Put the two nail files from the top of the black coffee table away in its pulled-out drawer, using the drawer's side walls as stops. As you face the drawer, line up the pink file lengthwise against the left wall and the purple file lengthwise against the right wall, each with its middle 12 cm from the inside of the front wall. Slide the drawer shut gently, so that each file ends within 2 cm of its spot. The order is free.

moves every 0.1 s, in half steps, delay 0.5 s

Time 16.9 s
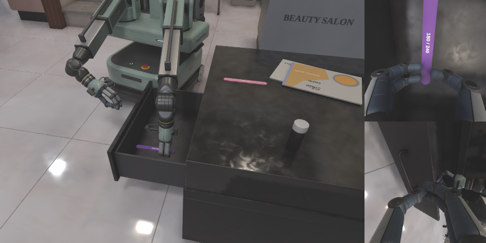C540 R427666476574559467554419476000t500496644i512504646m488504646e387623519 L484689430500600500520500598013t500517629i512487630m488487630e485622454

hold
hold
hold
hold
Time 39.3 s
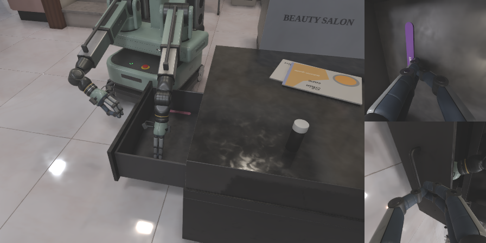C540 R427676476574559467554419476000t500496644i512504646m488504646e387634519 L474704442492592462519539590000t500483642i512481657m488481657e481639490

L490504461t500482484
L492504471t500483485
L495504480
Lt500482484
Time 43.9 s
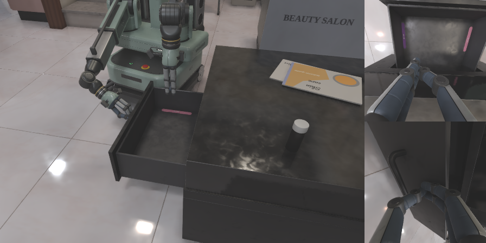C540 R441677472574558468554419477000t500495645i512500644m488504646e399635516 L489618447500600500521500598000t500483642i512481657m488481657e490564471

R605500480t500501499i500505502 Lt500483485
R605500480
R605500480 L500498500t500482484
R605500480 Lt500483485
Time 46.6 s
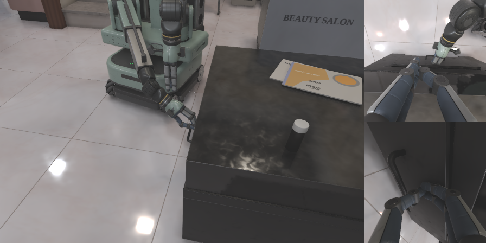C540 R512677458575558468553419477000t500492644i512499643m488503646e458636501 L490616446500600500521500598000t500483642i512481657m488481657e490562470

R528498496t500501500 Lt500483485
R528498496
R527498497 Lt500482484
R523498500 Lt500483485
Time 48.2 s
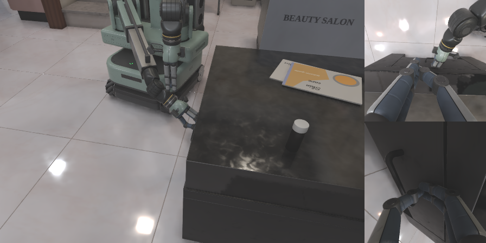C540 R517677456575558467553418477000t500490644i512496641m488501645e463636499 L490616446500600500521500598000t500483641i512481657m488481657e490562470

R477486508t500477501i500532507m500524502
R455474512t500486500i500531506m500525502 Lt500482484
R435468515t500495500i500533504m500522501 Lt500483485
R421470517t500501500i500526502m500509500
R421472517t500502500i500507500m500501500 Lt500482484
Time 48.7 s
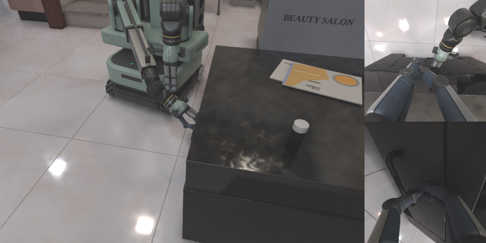C540 R516677457575558467553418477000t500487644i512497640m488502644e462636499 L490616446500600500521500598000t500483641i512481657m488481657e490562470

R437476514t500502500i500495500m500496500 L500498500t500483485
R455482510t500502500i500491500
R472488506t500502500i500493500 Lt500482484
Lt500483485
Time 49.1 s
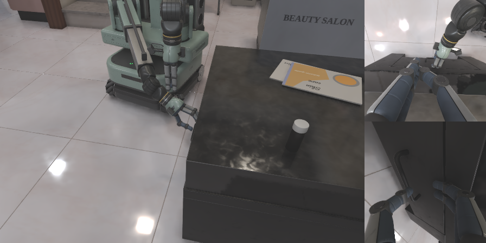C540 R511674458575558467553419477045t500466645i512528647m488528646e457633501 L490616446500600500521500598000t500483641i512481657m488481657e490562470

hold
Rt500501500i500498499 L498498501t500482484
Lt500483485
Rt500501500
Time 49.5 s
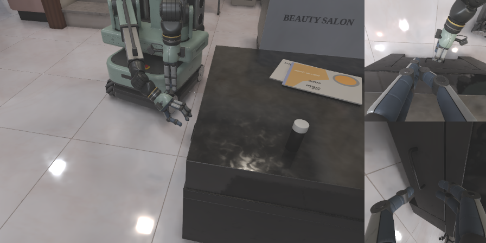C540 R499671461574558467553419477046t500468645i512533647m488529646e448630504 L490616446500600500521500598000t500483641i512481657m488481657e490562470

Rt500501500i500499500 Lt500484486i500501500m500501500
Lt500499497i500492501m500492501
R498498501 Lt500522506i500477500m500477500
Lt500556510i500459495m500459495
Lt500584503i500452490m500453491
Lt500570496i500466491m500462489
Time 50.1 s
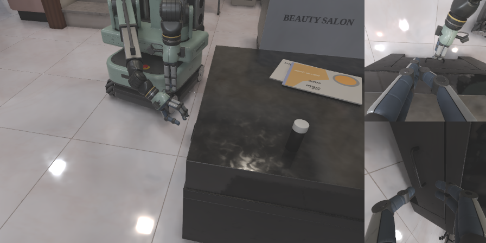C540 R497670461574558467553419476041t500470645i512528646m488528646e446629505 L490616446500600500521500598000t500483641i512481657m488481657e490562470

Lt500544492m500476492
Li500485494m500486494
Li500487494m500491496
Li500488494
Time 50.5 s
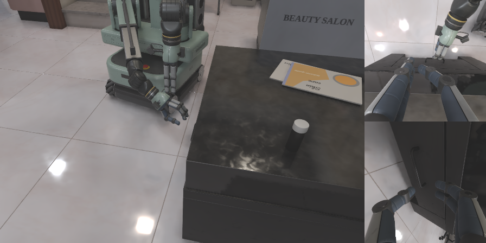C540 R497670461574558467553419476041t500471645i512528646m488528646e446629505 L490616446500600500521500598025t500504648i512462658m488462658e490562470

hold
Lt500500501
hold
Lt500499501m500496497
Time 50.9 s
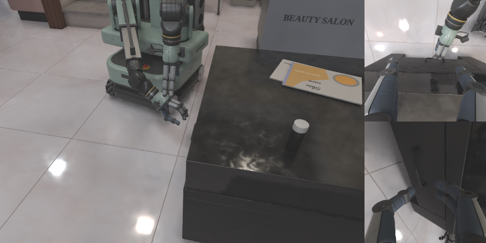C540 R497670461574558467553419476040t500471645i512528646m488528646e446629505 L490616446500600500521500598125t500574644i512433651m488431650e490562470

Lt500499501m500497497
hold
hold
Lm500498498
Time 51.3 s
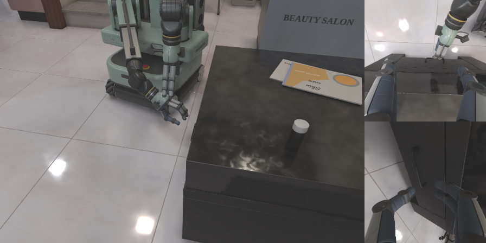C540 R497670461574558467553419476040t500471645i512528646m488528646e446629505 L490616446500600500521500598126t500576644i512427649m488429650e490562470

hold
hold
hold
hold
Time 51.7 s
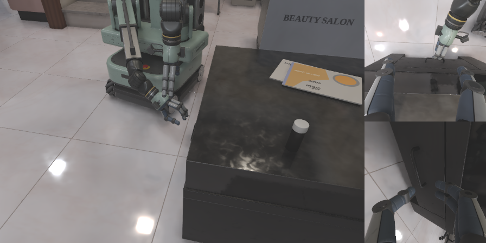C540 R497670461574558467553419476040t500471645i512528646m488528646e446629505 L490616446500600500521500598126t500576645i512427649m488428649e490562470

hold
hold
hold
hold
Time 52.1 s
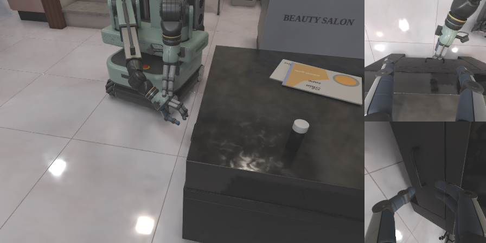C540 R497670461574558467553419476040t500471645i512528646m488528646e446629505 L490616446500600500521500598126t500576645i512427649m488426647e490562470

hold
hold
hold
hold
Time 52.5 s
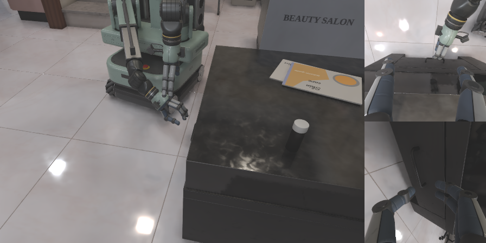C540 R497670461574558467553419476040t500471645i512528646m488528646e446629505 L490616446500600500521500598126t500576645i512427649m488426647e490562470

done
